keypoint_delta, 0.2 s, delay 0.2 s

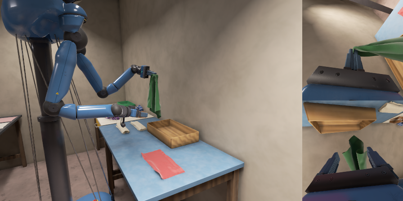R -83 291 1144, 61 31 73, -76 0 64, 85. L 22 24 1299, 74 21 -64, -16 98 14, 2. Base. Camera 541, -1 17 99, 100 4 0

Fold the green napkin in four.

R493501505500498499500500499 L481502488525504536528495537 B500500500
